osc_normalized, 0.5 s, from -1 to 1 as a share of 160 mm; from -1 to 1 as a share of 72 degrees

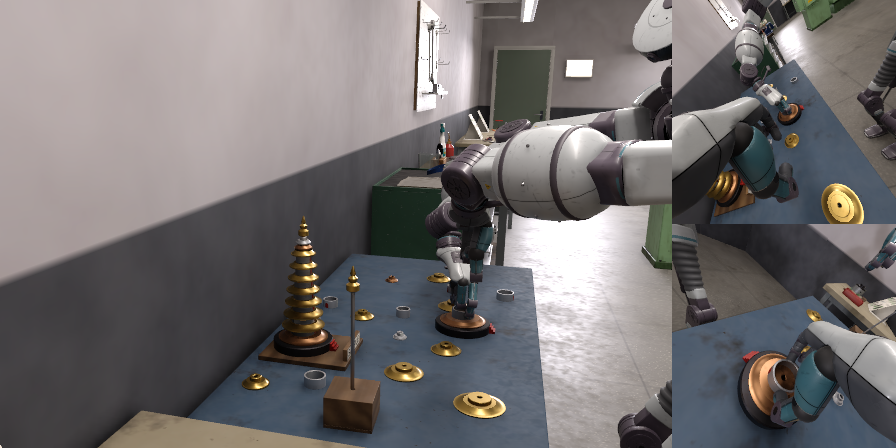R 546 -28 43, -2 3 -100, -36 93 3, 32, tips 23 22 139, 24 94 140, 9 54 83. L 506 308 243, 0 -3 -100, -11 99 -3, 28, tips 24 -24 133, 24 -92 135, 9 -54 93. Base. Camera 452 1531 603, 26 -94 -21, -96 -27 1

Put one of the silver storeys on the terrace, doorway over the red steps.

[0.002, -0.003, -0.011, 0.001, -0.005, -0.297, 0.71, 0.000, 0.000, 0.000, 0.000, 0.000, 0.000, 0.000, 0.014, -0.018, 0.000, 0.000, 0.000, 0.000, 0.000, 0.000, 0.52, 0.000, 0.000, 0.000, 0.000, 0.000, 0.000, 0.000, 0.000, 0.000, 0.000, 0.000, 0.000]
